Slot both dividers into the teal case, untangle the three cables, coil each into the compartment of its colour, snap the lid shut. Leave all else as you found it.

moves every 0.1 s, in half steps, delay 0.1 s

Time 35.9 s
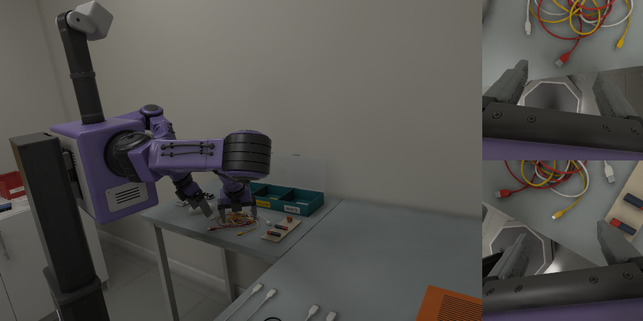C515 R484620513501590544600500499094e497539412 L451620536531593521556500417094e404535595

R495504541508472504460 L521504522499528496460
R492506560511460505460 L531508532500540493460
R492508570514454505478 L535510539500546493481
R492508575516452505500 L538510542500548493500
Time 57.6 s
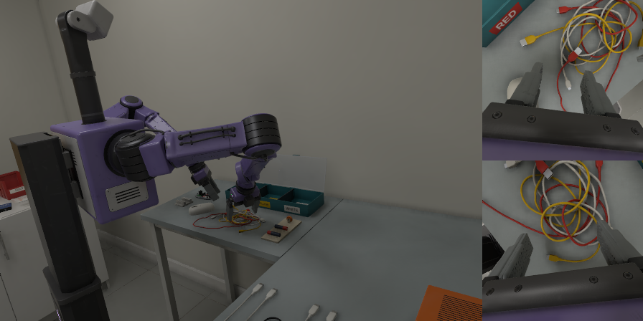C515 R486629540481589541591500541093e506537446 L461620569541591500499500400042e380524608

L481568501500488500500
L488564501
L496558501
L501552502
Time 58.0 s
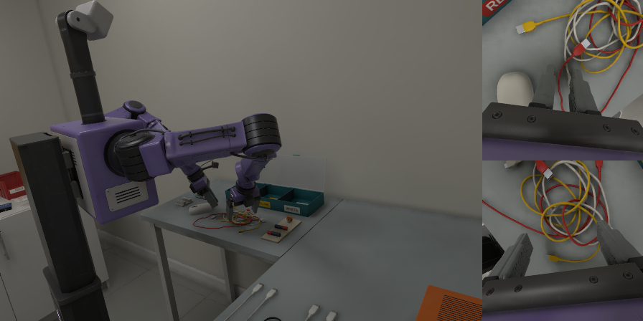C515 R486629540481589541591500541093e506537446 L459630569540592502505500400024e382530609

L503546500
L503534500
hold
hold
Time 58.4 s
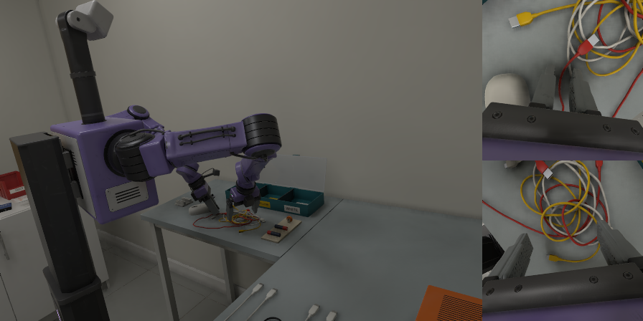C515 R486629540481589541591500541093e506537446 L459637569540592502506500400024e384535608

hold
hold
L500502500500500500477
hold
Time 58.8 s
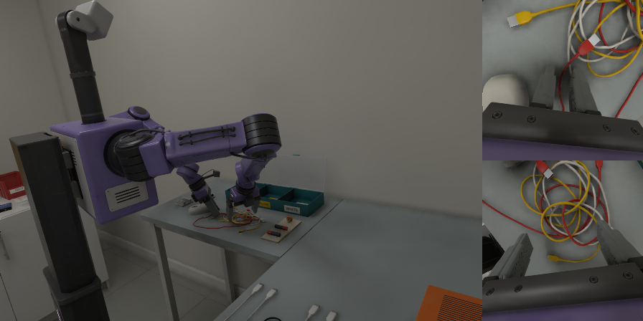C515 R486629540481589541591500541093e506537446 L459638569540591502506500400024e384536608

hold
hold
hold
hold
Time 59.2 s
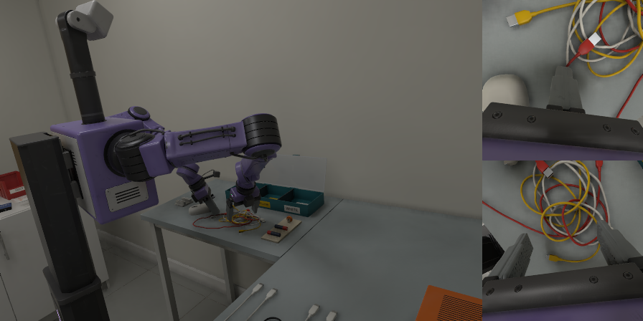C515 R486629540481589541591500541093e506537446 L459638569540591502506500400000e384536608

hold
hold
hold
L500500500500500500519
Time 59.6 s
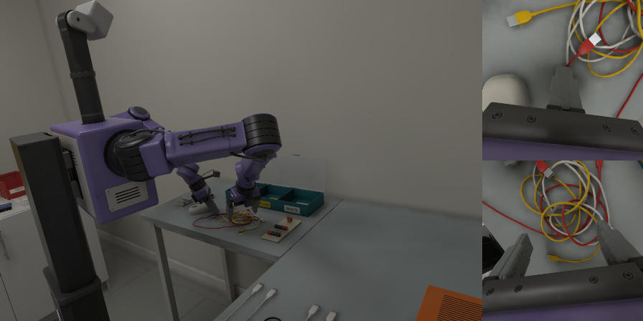C515 R486629540481589541591500541093e506537446 L459638569540591502506500400000e384536608

hold
hold
hold
hold
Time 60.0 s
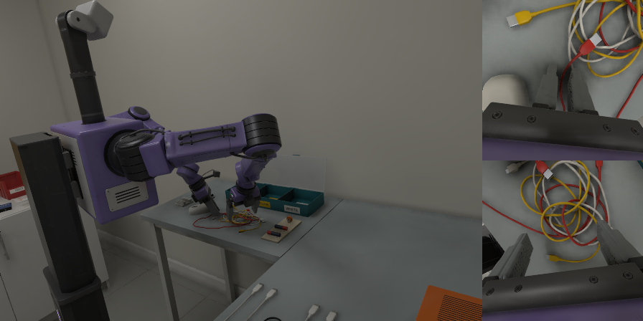C515 R486629540481589541591500541093e506537446 L459638569540591503506500400019e384536608

hold
hold
hold
L501502502500500500493
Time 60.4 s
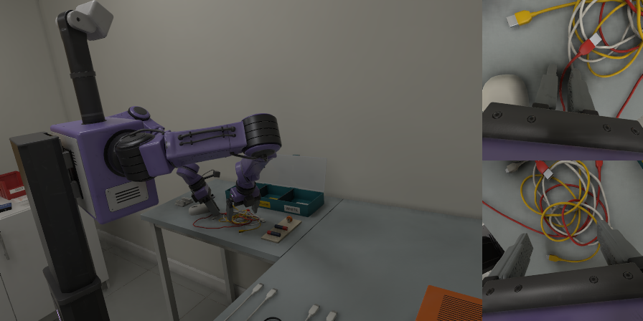C515 R486629540481589541591500541093e506537446 L459638569540591502506500400019e384536608

L504506502
hold
hold
hold
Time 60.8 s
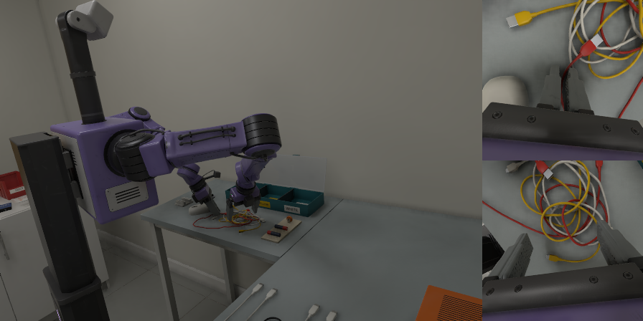C515 R486629540481589541591500541093e506537446 L460639569540591502506500400012e385537608

hold
L500500500500500500488
hold
hold
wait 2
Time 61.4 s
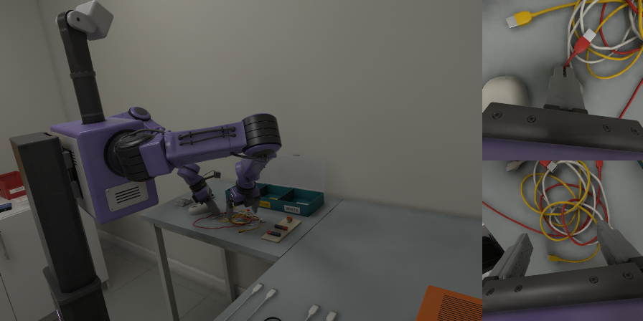C515 R486629540481589541591500541093e506537446 L460639569540591502506500400002e385537608

hold
hold
hold
L498472501
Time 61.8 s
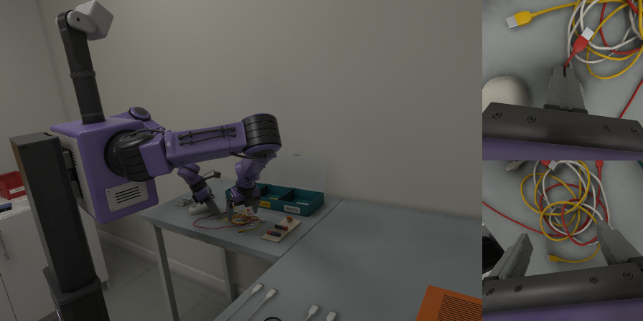C515 R486629540481589541591500541093e506537446 L460639569540591502506500400002e385537608

L497446500
L492430499500494500500
L484432499500486500500
L477446499498472501500
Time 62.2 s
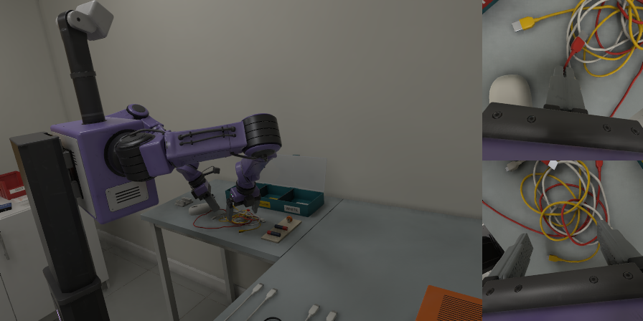C515 R486629540481589541591500541093e506537446 L459633570541591503506500400002e383533608

L473458500497462502500
L469466498498454504500e493478497
Re500494503 L466470497498450504500e499480496
L462472495498448504500
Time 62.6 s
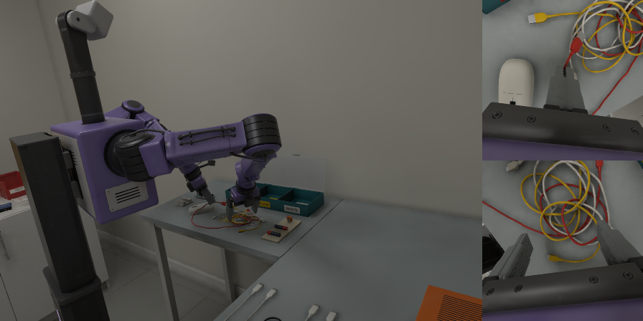C515 R486629540481589541591500541093e506537446 L455625569539592508523499403002e380529609

L462472495498446504500
L460472497498446504500
L460474497498446504500
L460474497498448504500
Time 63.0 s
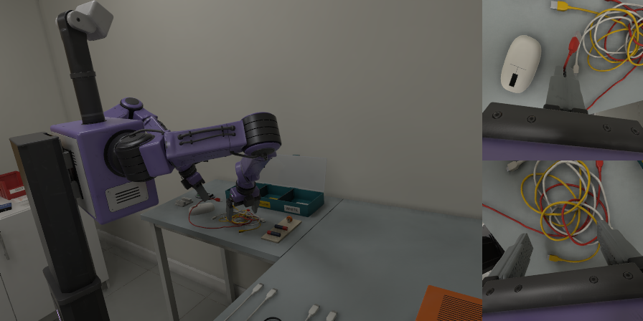C515 R485629540481589541591500541093e506536446 L450621569533593518550499413002e380526608

L458476496498448504500
L459482498498448504500
L457486499498448504500
L458492501500448503500
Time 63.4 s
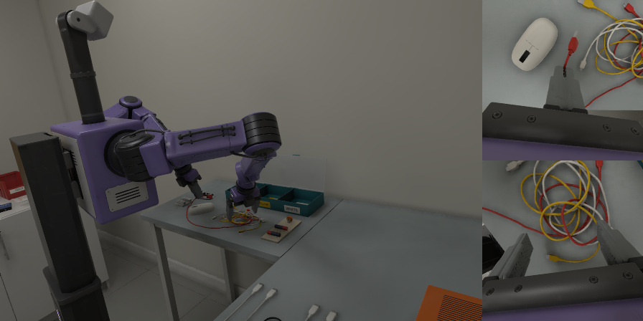C515 R486629540481589541591500541093e506536446 L443617568526593525572499430002e379524608

L458498501501448502500
L457504502503446500500
L458510503503446500500
L458514506503446500500
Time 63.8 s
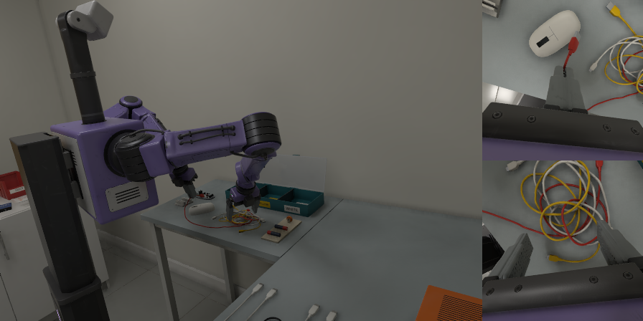C515 R486629540481589541591500541093e506536446 L437616569517594531588499453002e380524608

L458516506503448500500
L456516505503448500500
L456518505502448499500
L456518505502448499500
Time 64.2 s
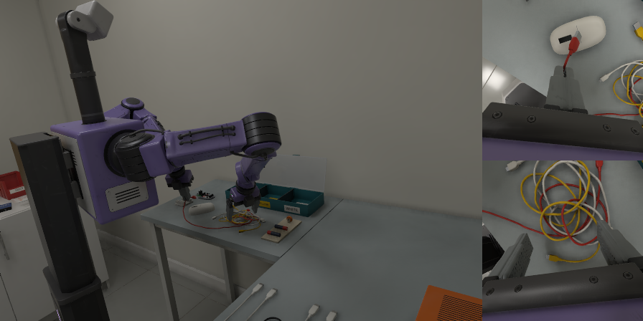C515 R486629540481589541591500541093e506536446 L430619570507593535598500480002e381527608

L456518505501448502500
L459520505501446502500
L461524504501446502500
L458532506503448500500
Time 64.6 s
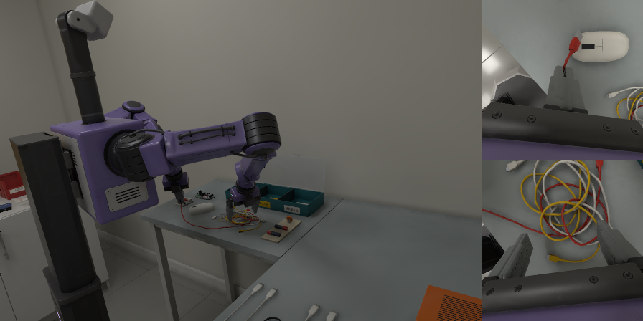C515 R486629540481589541591500541093e506536446 L424621570497593537600500508002e381530609

L455542510504450502500
L452554512504450502500
L453562514504450502500
L453564514504450502500
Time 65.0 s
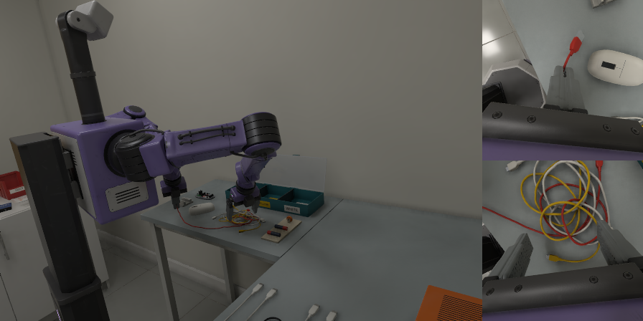C515 R486629540481589541591500541093e506536446 L417627572486592536593500536002e380536610

L458560513504454502500
L470544510503466500500
hold
hold
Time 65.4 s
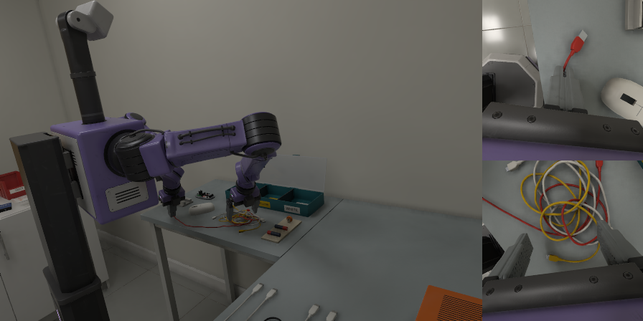C515 R486629540481589541591500541093e506536446 L411637574477592533582500558002e377543611

hold
hold
hold
hold
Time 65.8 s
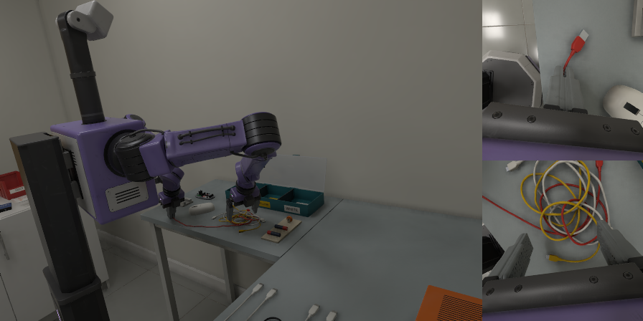C515 R486629540481589541591500541093e506536446 L410638574476591532580500560002e377544611

R506498498498474501460 L500504500
R512494499497448502460 L500508500500500500513
R516492498495426504469 L500508500
R517490500496416505500 L502502499
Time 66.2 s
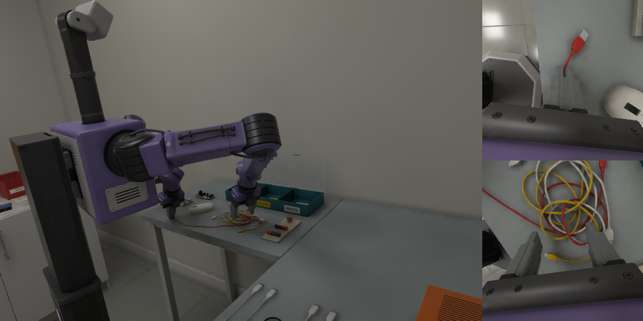C515 R486629539477590538587501550053e506537446 L410638574476591532580500560008e377544611

R519488499499412508500 L507478500
R519486499504410512500 L516450501500500500529
R518486497507410517500 L532426499500504500500
R518486497511410522500 L546416496499512498500
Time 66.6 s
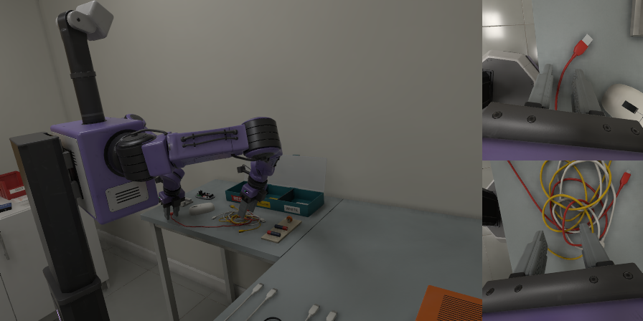C515 R490627539460589522556504583048e506540452 L411636574476592532580500560044e377543611

R519486499515414524500 L566432489496534498500
R518486497515420524500 L583454482492558496500
R512490499511442519500 L597478474489576495500
L605490468488584494500
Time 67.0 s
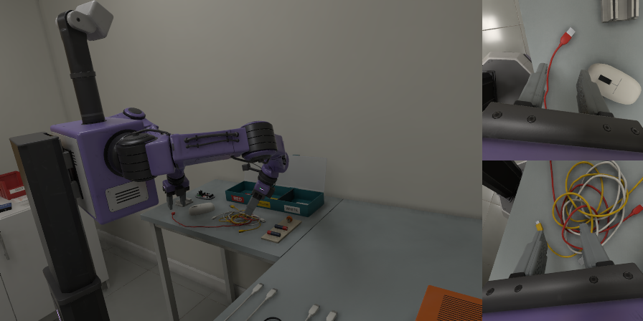C515 R493625539444583505513503599048e504544462 L420626573481592534587500549044e380536610

L609496463488588494500
L611496462489590491500
R502498499500498500500 L612498461491590491500
L611498462493590490500
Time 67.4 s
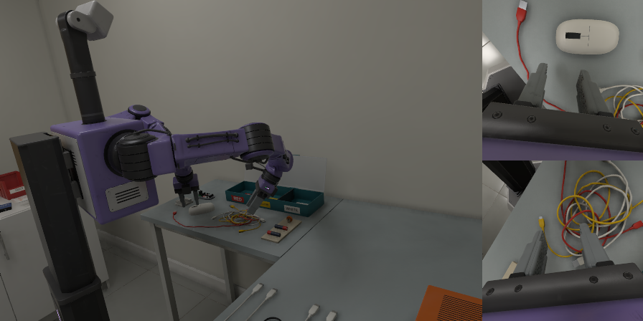C515 R493625539440580499498500600048e503545467 L436624568499595532600499505044e387534607

L611498462501588492500
R500500500 L610496464509588489500
L612496463518588487500e553486464
L612496463519588486500e552484460
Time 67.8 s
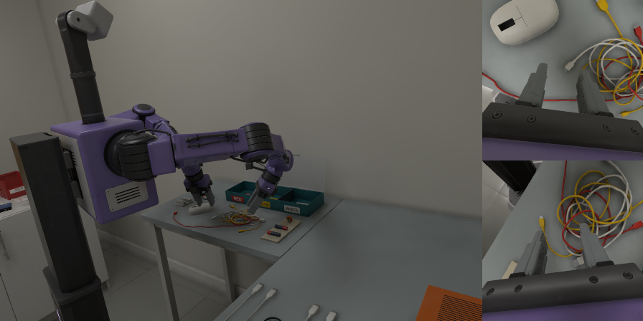C515 R493625539440580499498500600048e503545467 L453624562517595527591495459044e394533603

L612494463521588485500e546490464
L609494463521586485500e541492465
L601496466519580486500e535498470
L588496468518572487500e528500474
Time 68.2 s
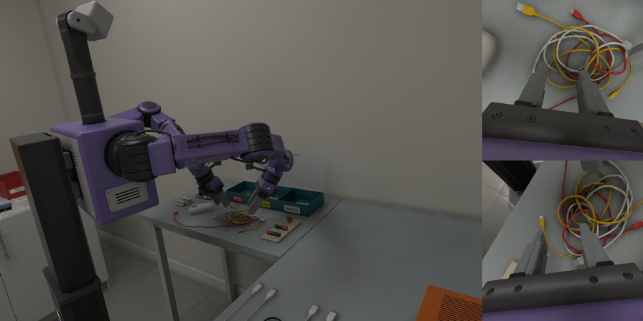C515 R493625539440580499498500600048e503545467 L470623556536590524562496422044e402532597

L562498477513550491500e518504484
L535498487
hold
hold
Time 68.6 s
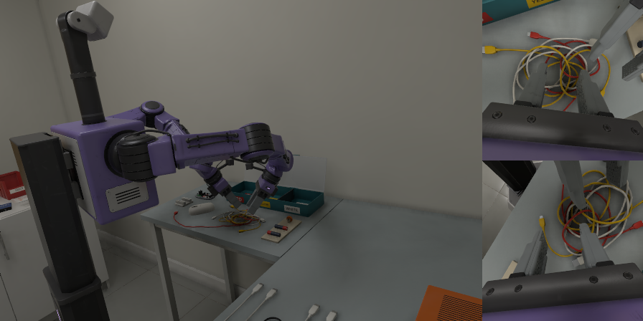C515 R494625539440580499498500600048e503545467 L482623552548586518535500406044e405532593

hold
hold
R498520497500500500469 L496516498499492498469
R494540495 L495530496497482500500
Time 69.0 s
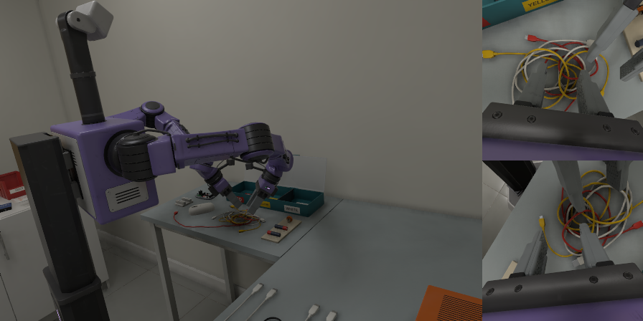C515 R493625539440580499498500600045e503545467 L482623552549586518533500406044e405532593

R491556494 L495542496498482501500
R491558494 L499542498500486500500
R492556496502498499500 L501542502500492500500
R492548499 L503538500
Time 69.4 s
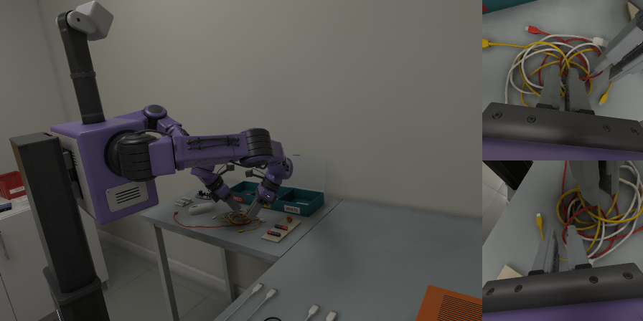C515 R492633538440580499498500600017e503549468 L481629551547586521541500409013e408535592

R493534500 L503528500
hold
hold
hold
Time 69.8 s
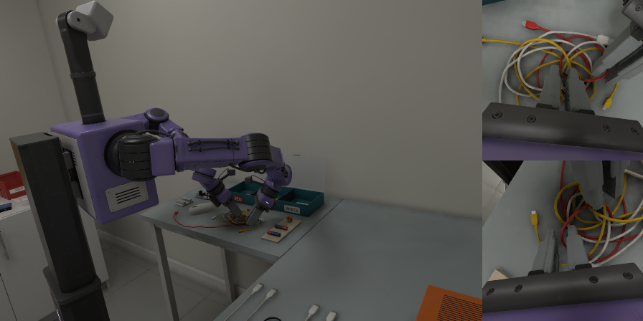C515 R491638538440580498497500600017e502552469 L482633551547586521542499409013e409539591

hold
R499500498500500500483 L498500501500500500487
hold
hold
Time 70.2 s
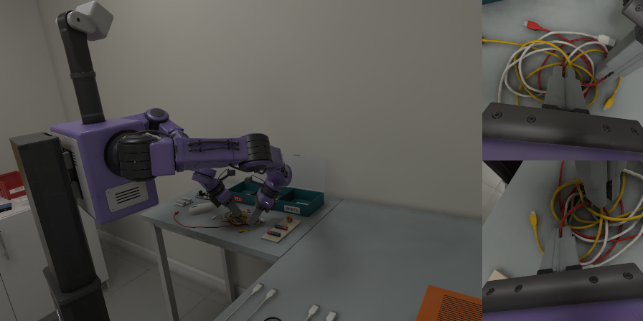C515 R491638538440580499497500600003e502552469 L482633551547586521542499409001e409539591

hold
hold
hold
L484496495497490500500
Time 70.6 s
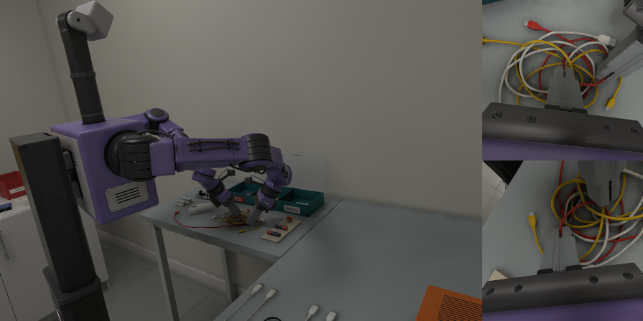C515 R491638538440580499497500600003e502552469 L482633551547586521542499409001e409539591

L466492490493480500500
L451488486488474501500
L442488485487470502500
L443490482486468501500
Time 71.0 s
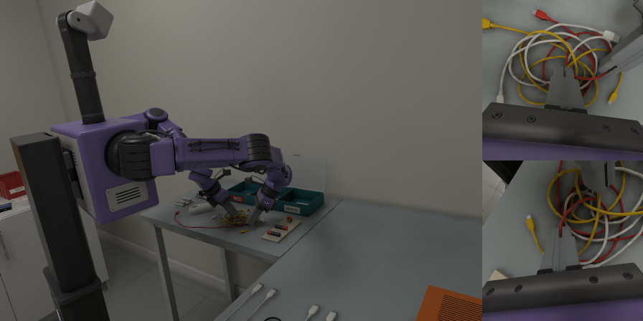C515 R491638538440580499497500600003e502552469 L477632550545587522551496414001e408539592

L448492479486464501500
L454494477484462499500
L458494473483458500500
L463496473482458499500
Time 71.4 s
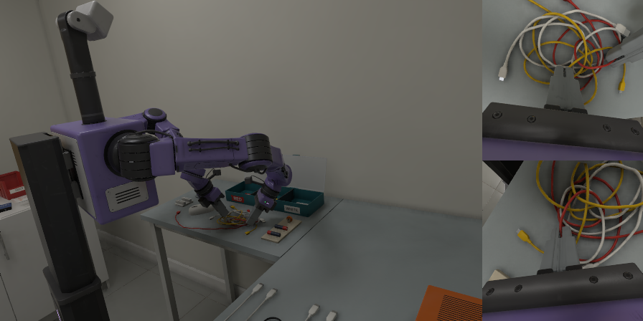C515 R491638538440580499497500600003e502552469 L469631547540588523566489426001e406539594

L464496471482456499500
L467498472482456499500
L467498472483458497500
L476498480487468499500
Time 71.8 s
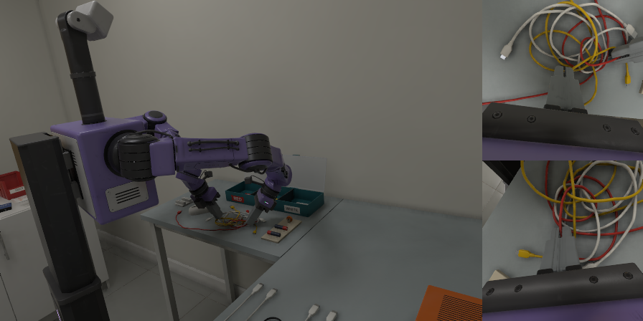C515 R491638538440580498497500600003e502552469 L464630543536590523581482444002e406541594

R503500500499502498500
hold
L496500498
hold
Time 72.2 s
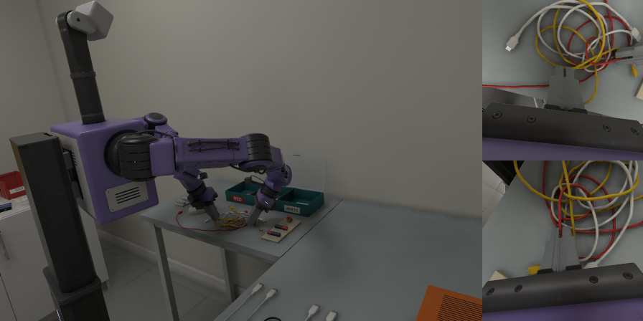C515 R491638538440580498497500600003e502552469 L461630541534591523587479455002e406543594

hold
hold
hold
hold
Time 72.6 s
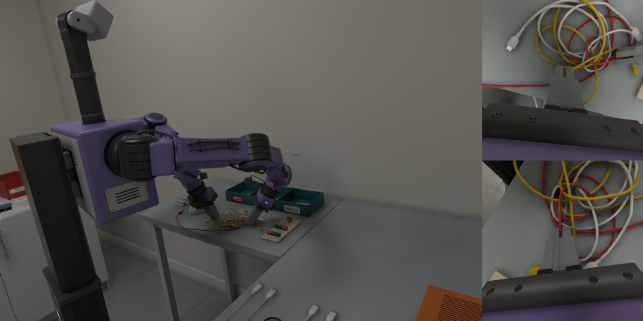C515 R491638538440580498497500600003e502552469 L461630541533591523587480455001e406543594

R504490499
R506480501
R507470500
R504466499 L498500501
R502474499 L492500503
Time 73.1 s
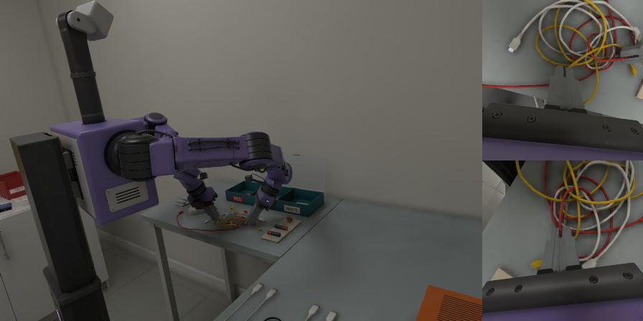C515 R492636538440580499498500600003e502551468 L461630541533591523587480455001e406543594

L485500506
L479500508
R500498500 L477500509
L474500509
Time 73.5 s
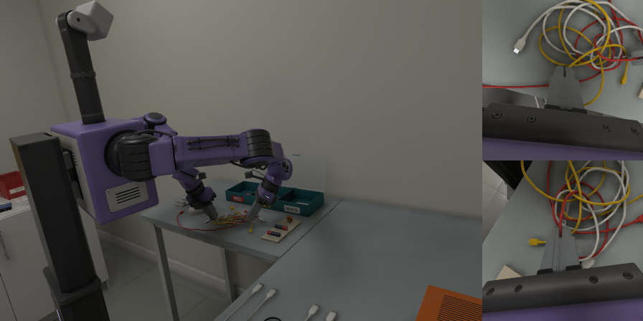C515 R492632537440580498498500600003e503549467 L459630541533591523587480454001e405543595

L476500508
L482500506
hold
hold
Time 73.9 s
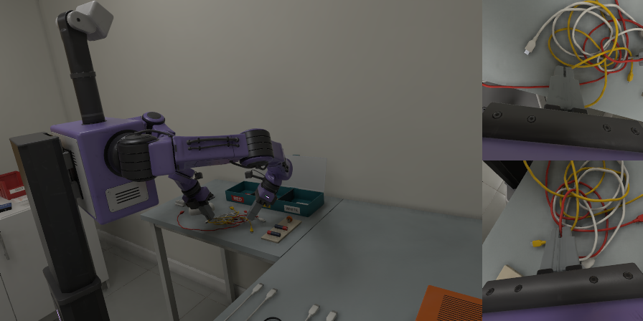C515 R492632537440580499498500600003e503549467 L456630543534591523587480454001e403543597

L498500501
hold
hold
L498508501
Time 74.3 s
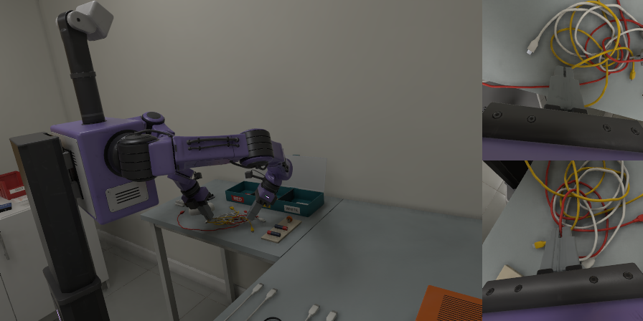C515 R492632537440580499498500600003e503549467 L455630543533591523587480454001e402543597

L498518501500500500514
hold
L500512500
hold
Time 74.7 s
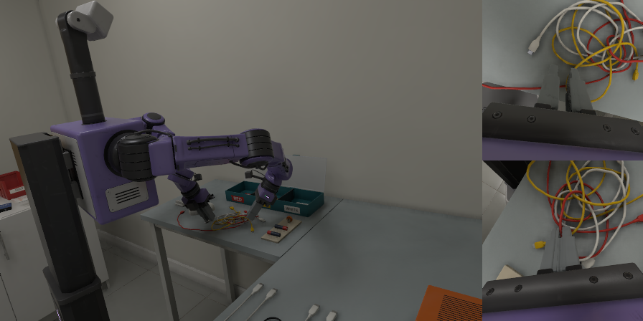C515 R492632537440580499498500600003e503549467 L455632543533591523587480455015e403544597

L500498500
L500476500
L502454499500502500529
L511446502503516500500
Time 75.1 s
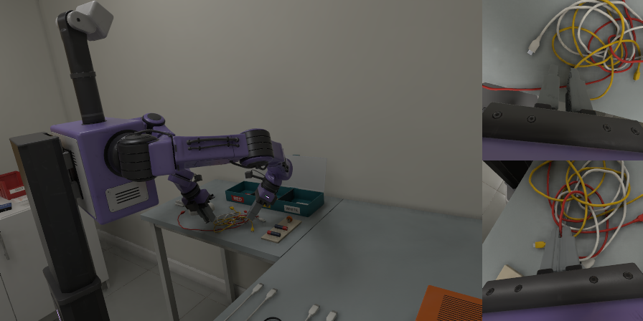C515 R492632537440580499498500600003e503549467 L455632543533591523587480454015e403544597

L521454502507532503500
L535470504510552503500
L544486505514566505500e499468498
L551498505515574504500
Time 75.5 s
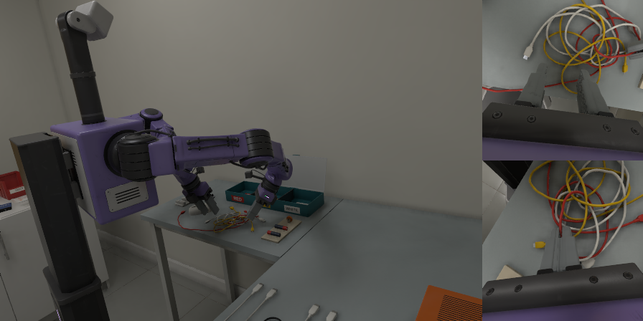C515 R492632537440580499498500600003e503549467 L458625543536591521580482443044e401538598

L554504506517580503500
L554506506518580501500
L552506507520580500500
L551506505520580498500
